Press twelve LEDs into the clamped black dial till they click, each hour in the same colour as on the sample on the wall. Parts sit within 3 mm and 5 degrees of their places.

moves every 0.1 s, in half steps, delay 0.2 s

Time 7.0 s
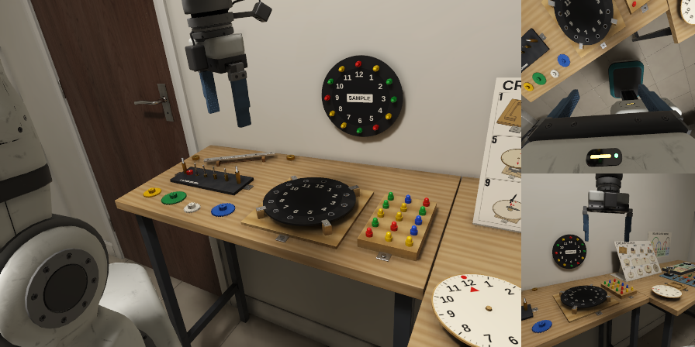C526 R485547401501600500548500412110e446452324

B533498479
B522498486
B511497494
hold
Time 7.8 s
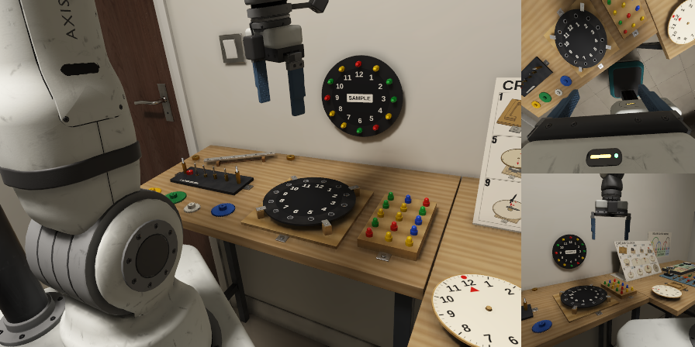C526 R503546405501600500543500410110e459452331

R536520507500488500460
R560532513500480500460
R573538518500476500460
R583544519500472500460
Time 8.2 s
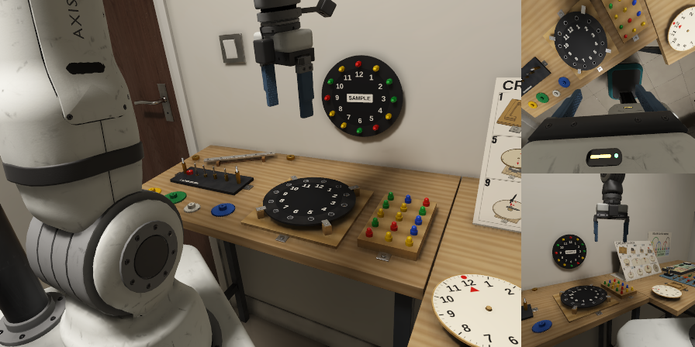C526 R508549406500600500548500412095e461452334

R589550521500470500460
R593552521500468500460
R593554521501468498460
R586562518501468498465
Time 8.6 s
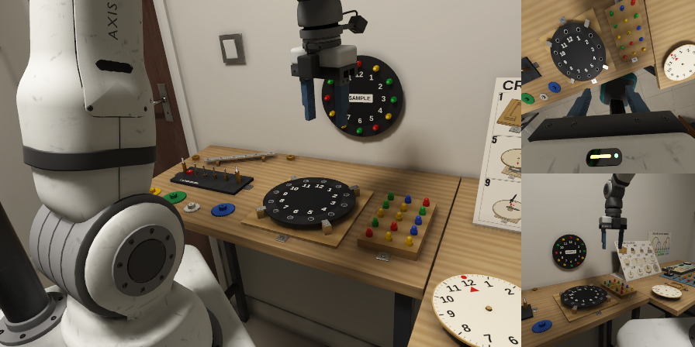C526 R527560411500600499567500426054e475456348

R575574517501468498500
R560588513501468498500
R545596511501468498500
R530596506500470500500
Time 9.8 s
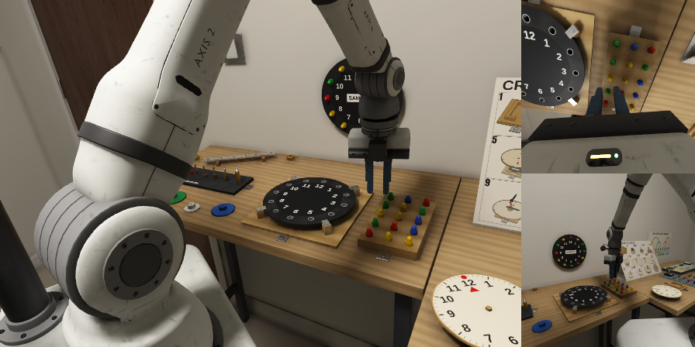C526 R548601415500600499595500468019e501476370

R500500500
hold
hold
hold
R506512502
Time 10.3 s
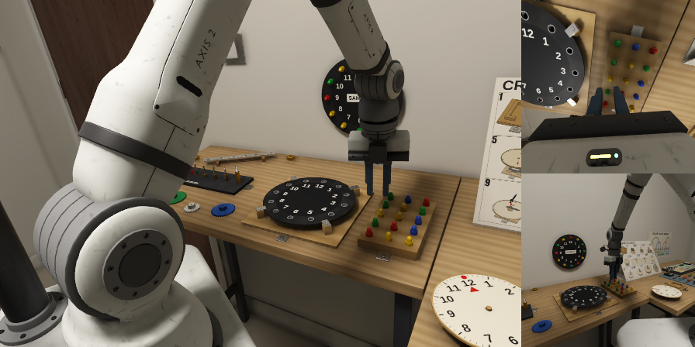C526 R548602415500600499595500469019e502476370

R509528504
R510540507
R508544506
R504538502
R501532498
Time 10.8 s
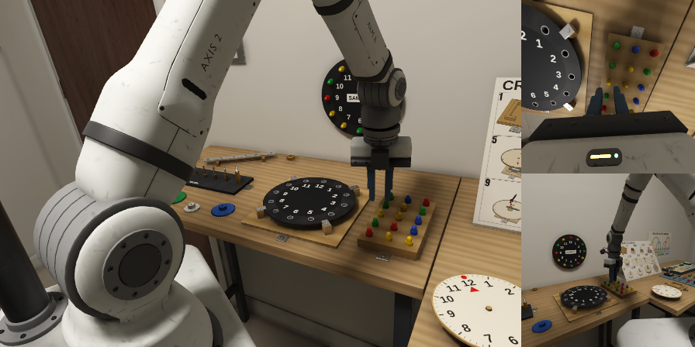C526 R549606416500600499595500469019e504479372

R500520500
R500510500
hold
hold
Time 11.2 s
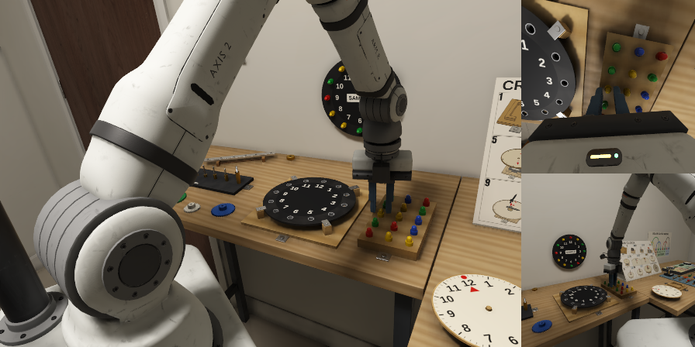C526 R550613416500600499595500469019e507483375

R500500500500500500480
hold
hold
hold
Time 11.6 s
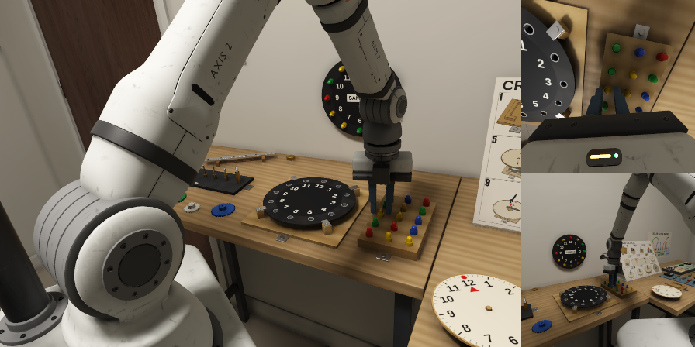C526 R550614416500600499595500469013e507483375

hold
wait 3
R498478499
R497458501
R493442510
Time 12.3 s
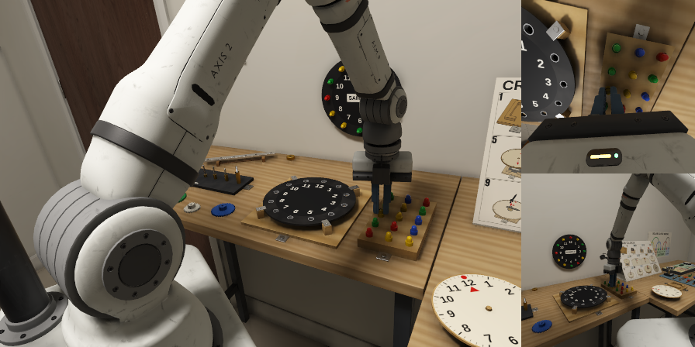C526 R550613416500600499595500469008e507482374

R487444525
R475458557
R462478584
R453494598
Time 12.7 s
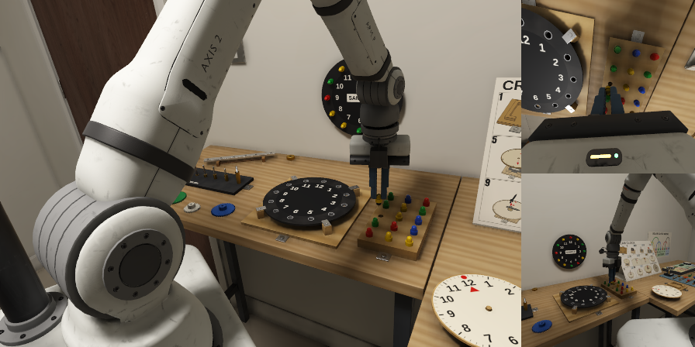C526 R548603420500600499595500468008e501478373

R453498598
R456502592502500501500
R460506583
R472516560
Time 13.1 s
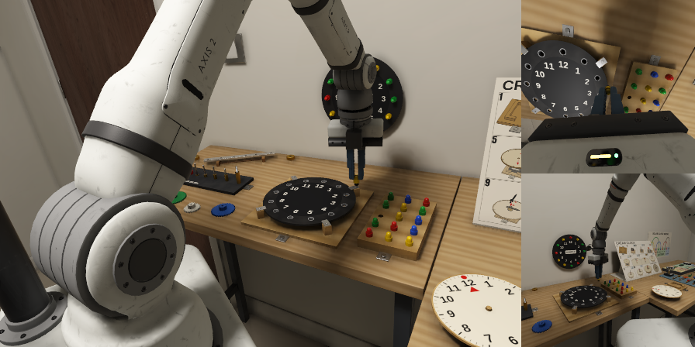C526 R539601439500600499595500469008e496483383

R485522535
R494520513
R497512503
R500504500
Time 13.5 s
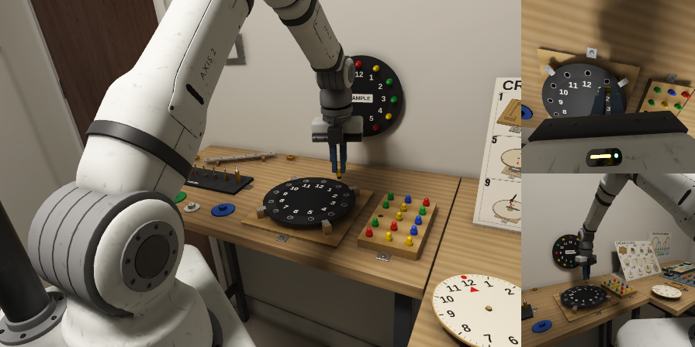C526 R534604450500600500595500468008e495487388

hold
hold
hold
R498512499
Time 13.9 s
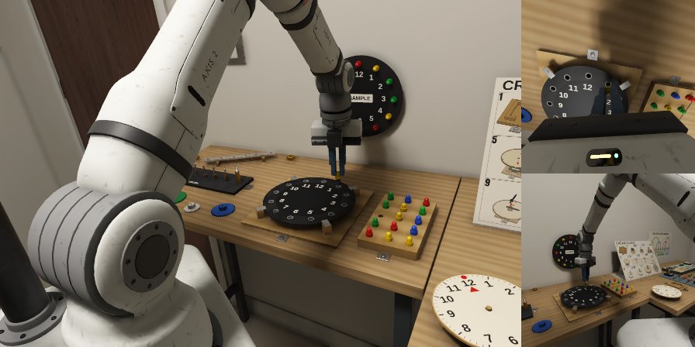C526 R534605450500600500595500468008e496488389

R500524500
R500528500
R500524500
R498522499
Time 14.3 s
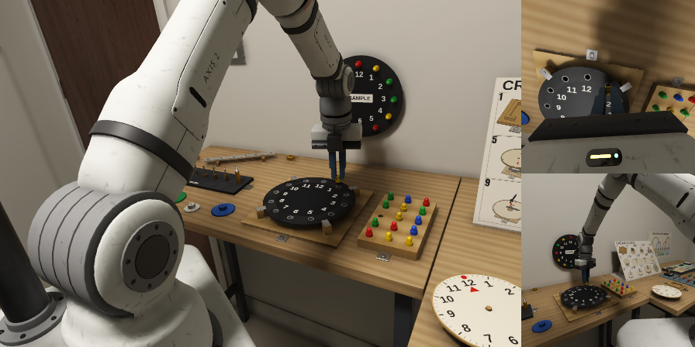C526 R534608450500600500595500468008e496489390

R498528499
R500528500
R499532497
R499534497
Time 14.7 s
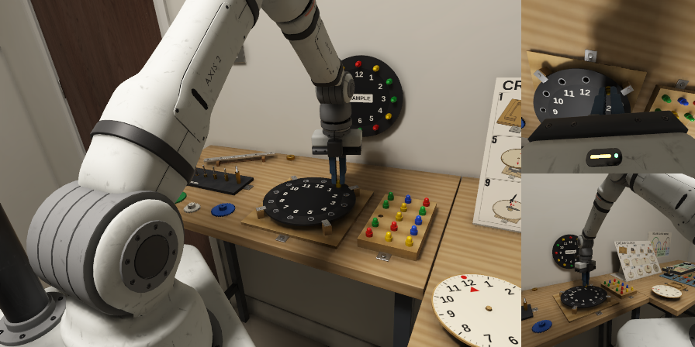C526 R534611450500600501595500469009e497491391

hold
hold
R499516497
R500504500497500501510
R500502500497500501507
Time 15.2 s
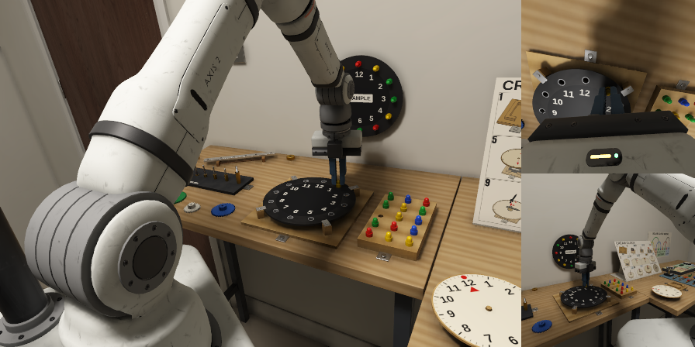C526 R534612450500600501595500469009e497491391

R500502500500500500500
hold
hold
hold
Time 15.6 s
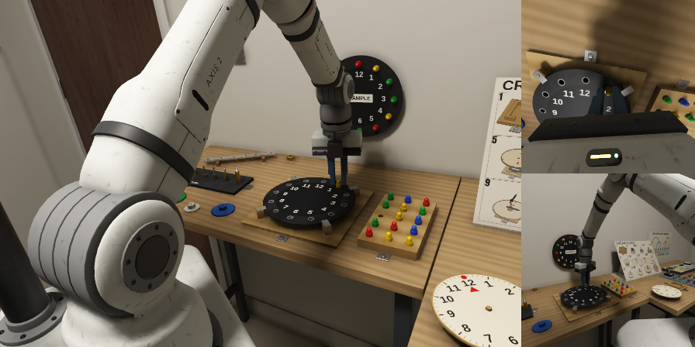C526 R534612450500600500595500468016e497491391

hold
R501480498500500500503
R505464493
R522464470
R543478447
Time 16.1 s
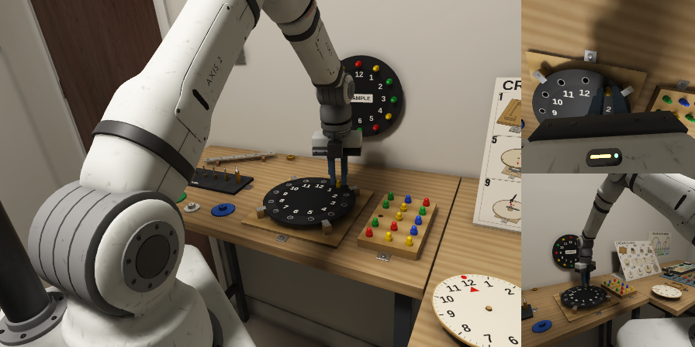C526 R534610450500600500595500468016e496489390

R562488427
R569496416
R567502416
R559506425
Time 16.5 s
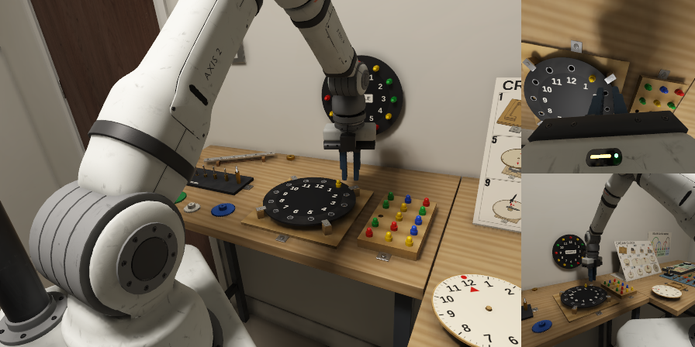C526 R544605439500600500595500468019e501485382

R543516447
R525524467
R511522485
R503512497
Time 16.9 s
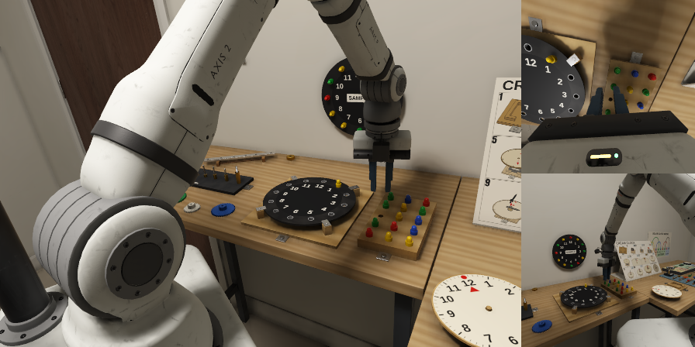C526 R554608425500600500595500468019e507485377

R500504500
hold
hold
R500514500
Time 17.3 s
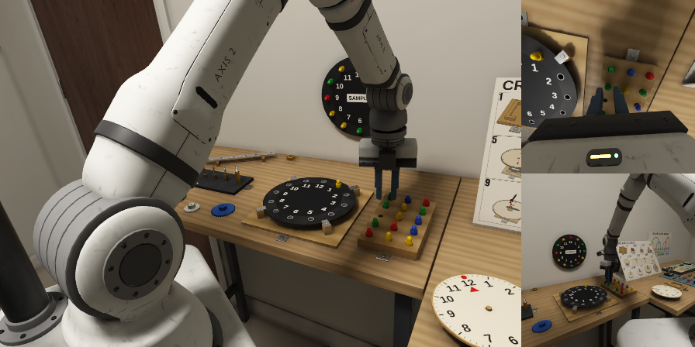C526 R555610424500600500595500469019e508486377

R500526500500500500481
R500522500
hold
hold
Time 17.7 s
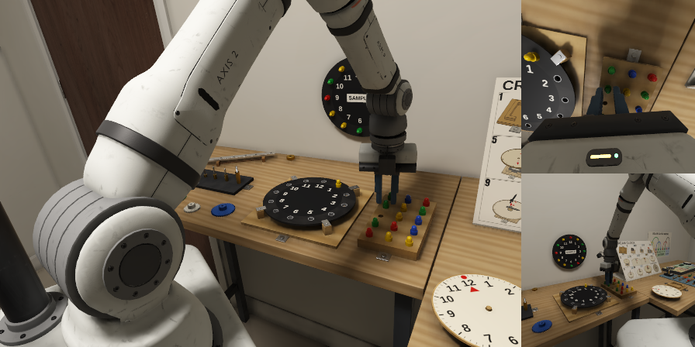C526 R555614424500600500595500469014e509488378

hold
hold
hold
hold
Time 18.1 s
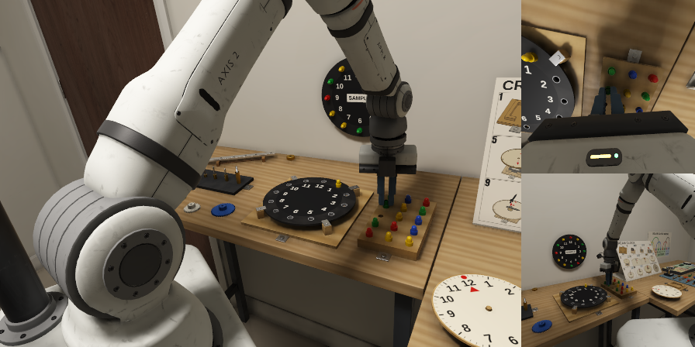C526 R555614424500600500595500469009e509488378

R500482500
R497462501
R491444507
R479444513
R458456532
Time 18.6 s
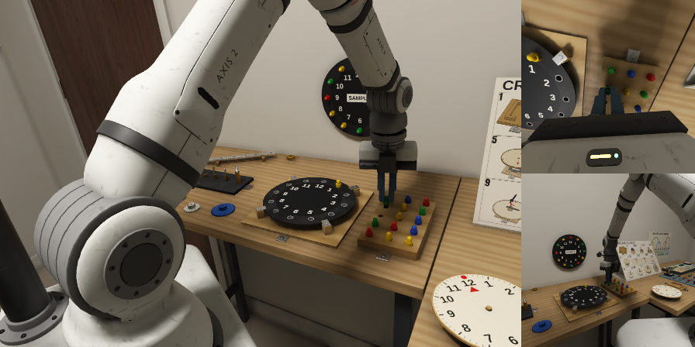C526 R555610424500600500595500468009e508486377

R436476548
R425494557
R432504551
R452514536
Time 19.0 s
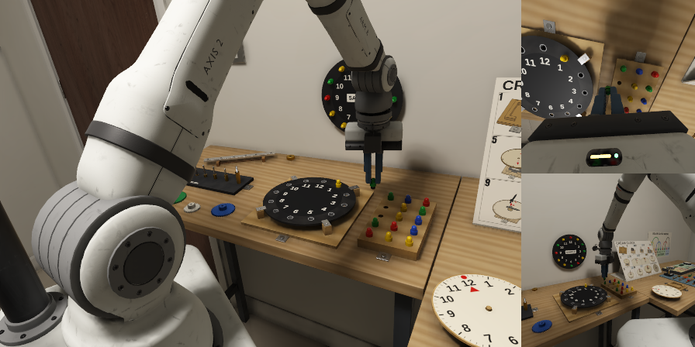C526 R545601432500600500595500469009e499481379

R472522520
R488520508
R497512503
R500504500
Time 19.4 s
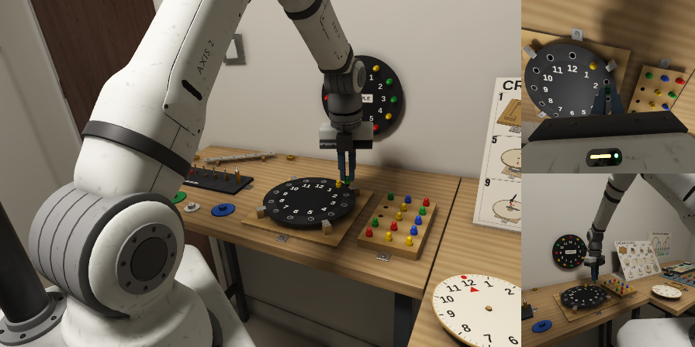C526 R537604438500600500595500468009e496482382

hold
hold
hold
R500512500
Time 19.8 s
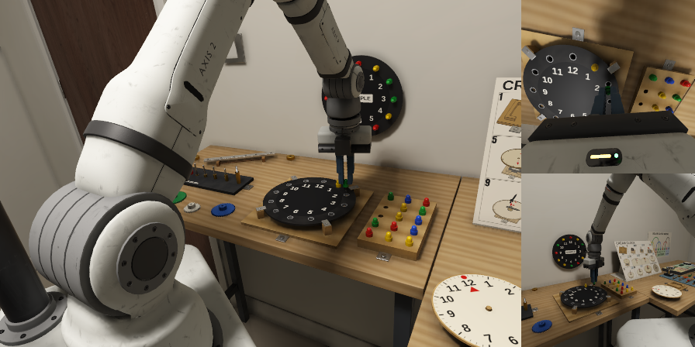C526 R536606438500600500595500468009e497483383

R500524500
R502528501
R500522500
R501522498
R499524497
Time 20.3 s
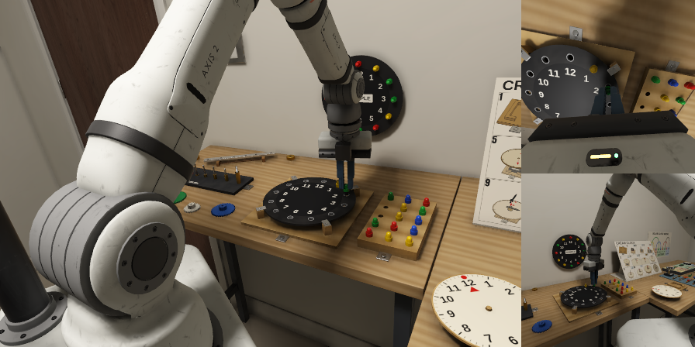C526 R536610439500600500595500468009e498485385

R498524499
R499530497
hold
hold
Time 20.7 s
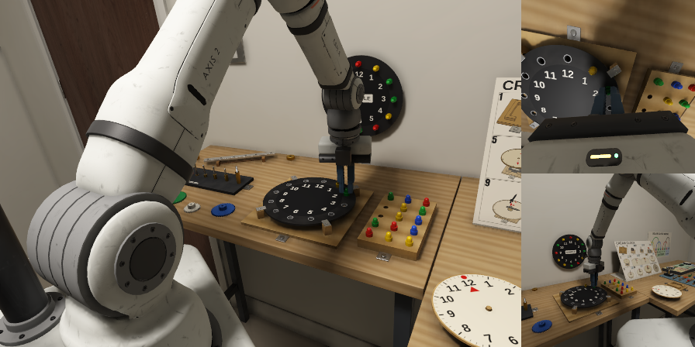C526 R536612439500600501595500468009e499486386

R499516497
R501504498497500501510
R501502498497500501507
hold
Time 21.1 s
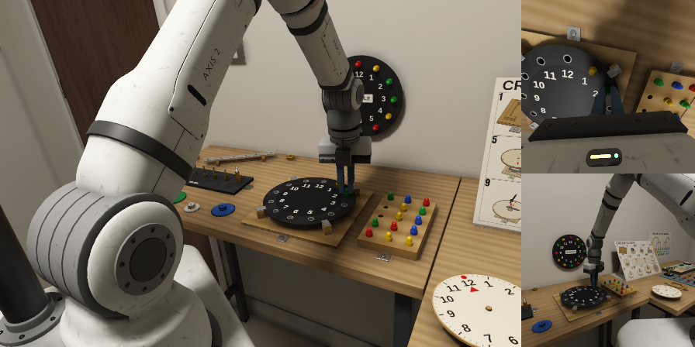C526 R536612439500600500595500468009e498486385

hold
hold
hold
hold
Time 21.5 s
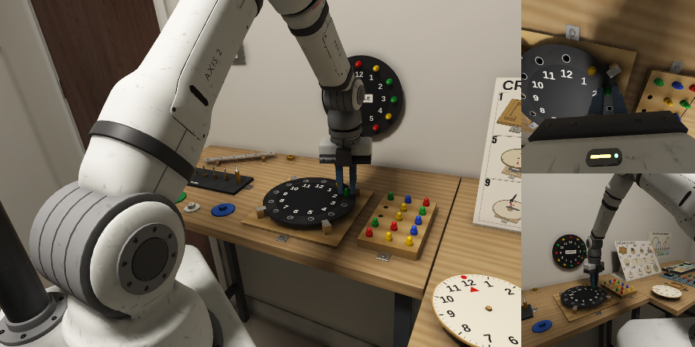C526 R536612438500600500595500469016e499486386

R500482500500500500503
R500466496
R507462468
R516474437
R525488413
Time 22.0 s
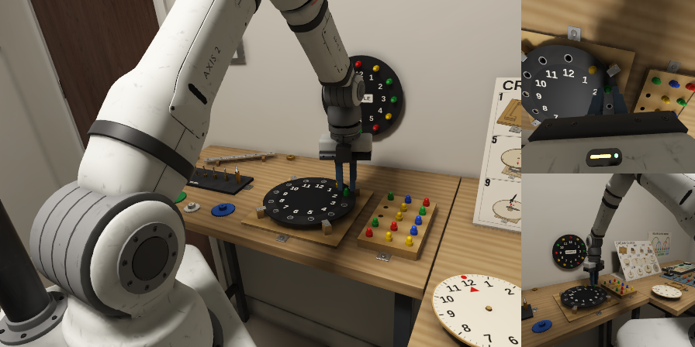C526 R537609438500600500595500469019e498484384

R528496401
R525502402
R523506412
R516516437
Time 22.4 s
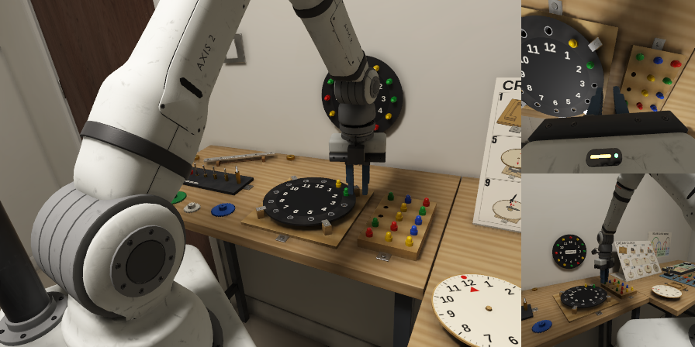C526 R541605420500600500595500469019e500477372

R511522464
R505522485
R500514496
hold
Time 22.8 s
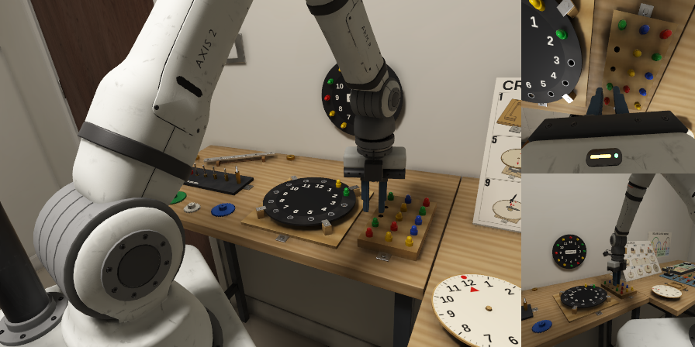C526 R545609408500600500595500469019e503477369

hold
hold
R500514500
R501524498500500500481
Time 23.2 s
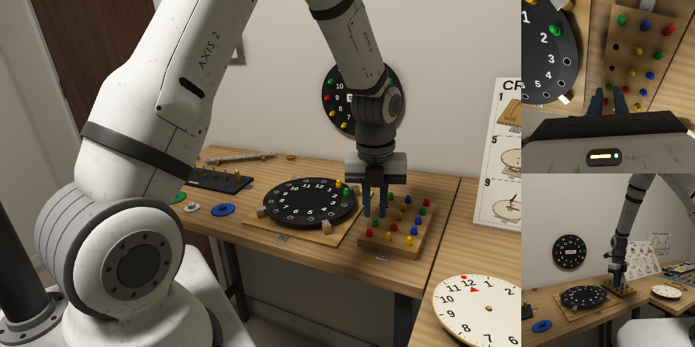C526 R544610408500600500595500469019e503477370

R501522498
R500508500
hold
hold
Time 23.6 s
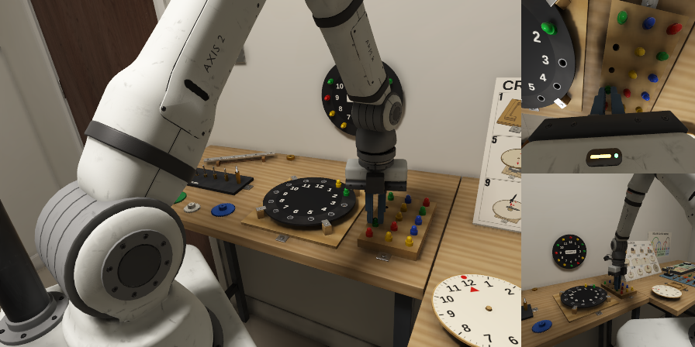C526 R545614408500600500595500469009e505479371

hold
R500482500
R499462502
R495446507
R488444517
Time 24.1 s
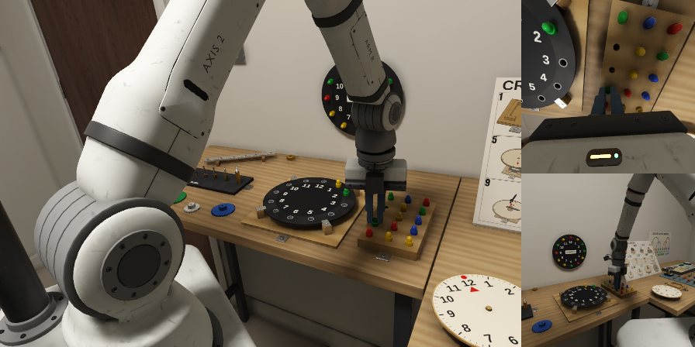C526 R544611408500600500595500469009e503477370

R473456543
R459474565
R452492575
R456504571
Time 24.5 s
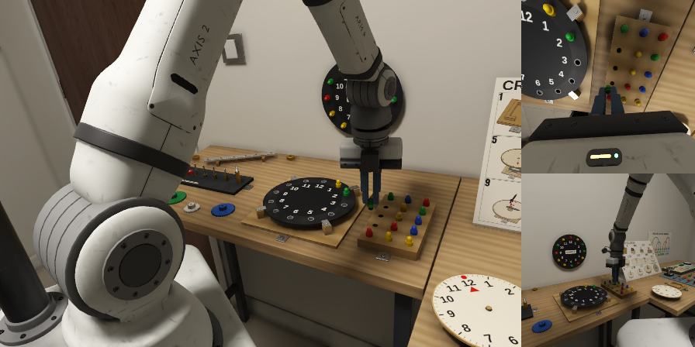C526 R541602414500600500595500469008e497473370

R470516550
R481524529
R493520512
R498510504
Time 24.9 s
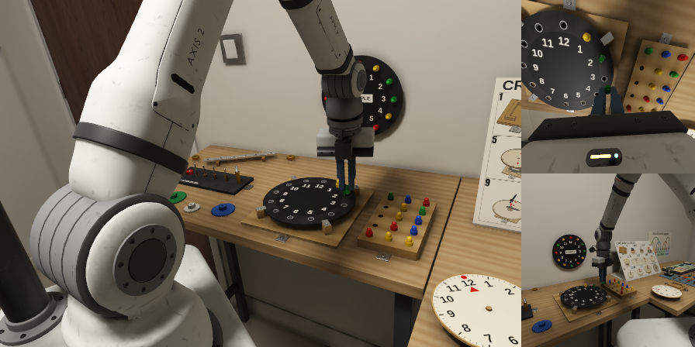C526 R533603426500600499595500469008e495477377

hold
R501502498
hold
hold
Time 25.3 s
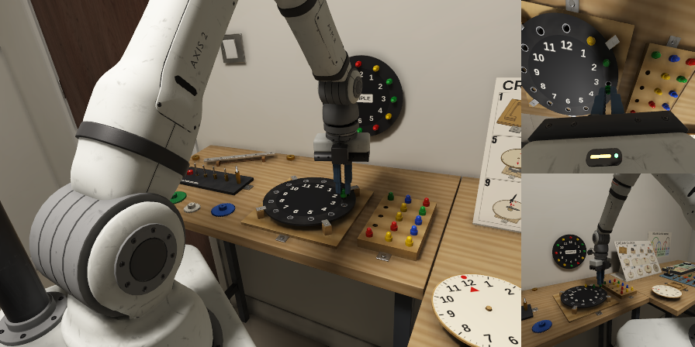C526 R532605427500600500595500469008e495477377

R500512500
R500524500
R500528500
R500522500
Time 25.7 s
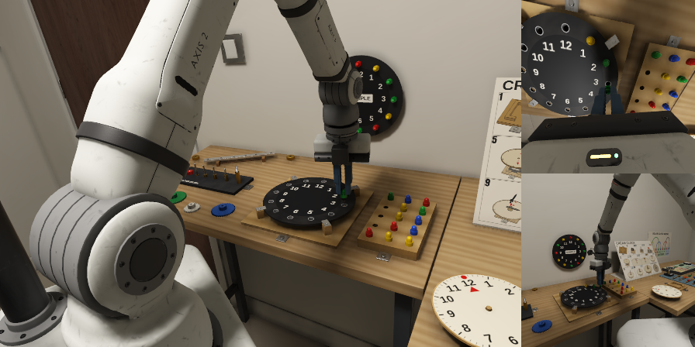C526 R533607427500600500595500469008e496479379

R500522500
R500524500
R499526497
R499532497
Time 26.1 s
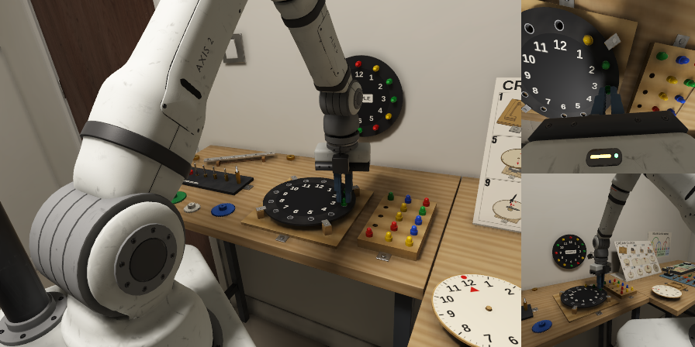C526 R533611427500600500595500469009e497480380

R499530497
hold
hold
R499514497
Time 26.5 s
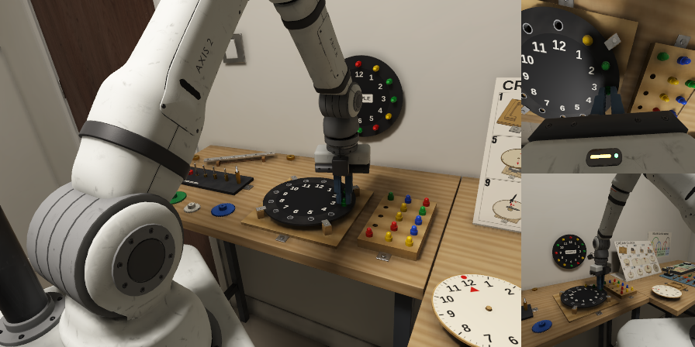C526 R533612427500600501595500469009e497481380

R500504500497500501510
R500502500499500502507
R500502500500500500500
hold
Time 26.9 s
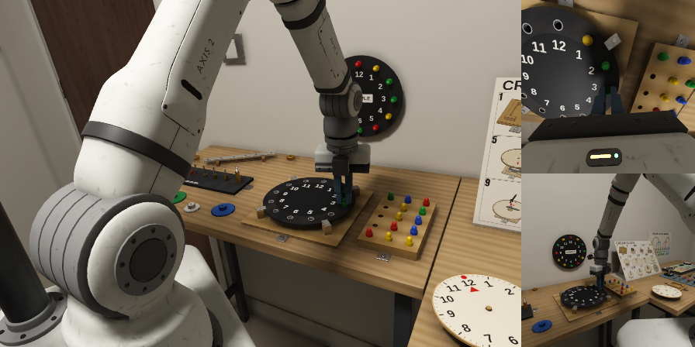C526 R533612427500600500595500469017e497481380

R500498500
hold
hold
hold
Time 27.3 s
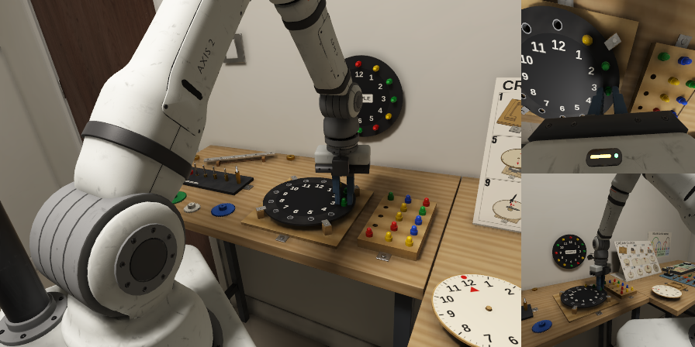C526 R533612427500600500595500469016e497481380

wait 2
R501480498500500500503
R503464493
R516464463
R529480432
R542490407
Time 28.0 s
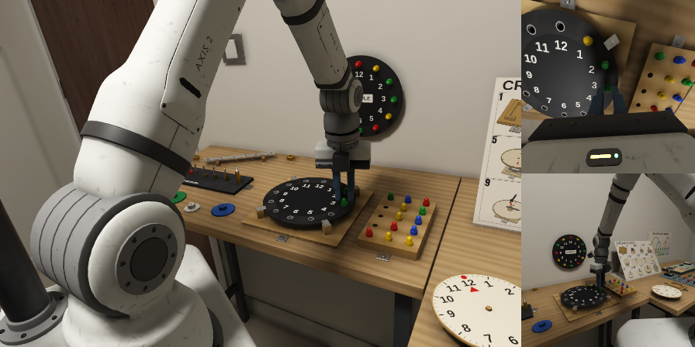C526 R533607426500600500595500469019e496477377

R546496398
R544502397
R540506408
R529516434
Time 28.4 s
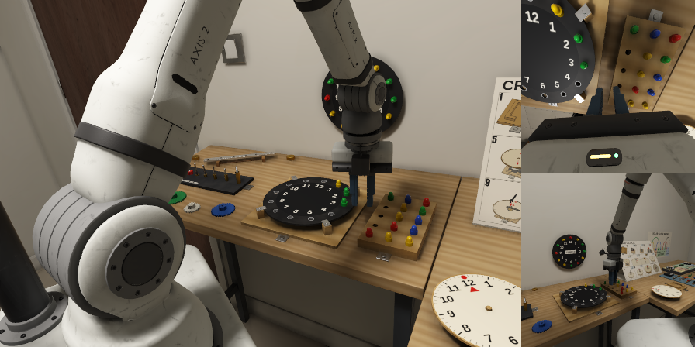C526 R542605407500600500595500469019e501473366

R517524460
R508522482
R502514494
hold
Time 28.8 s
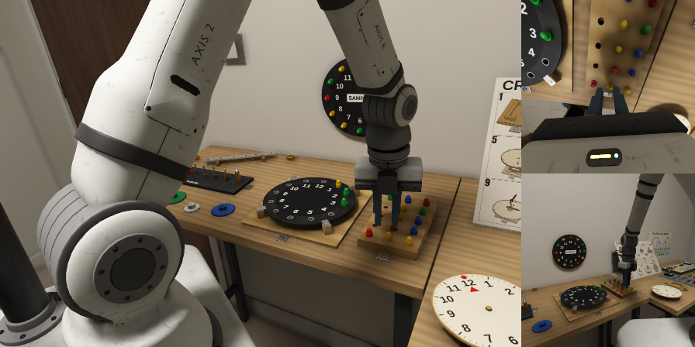C526 R547609395500600500595500469019e505474362

hold
hold
R500514500
R500524500500500500481
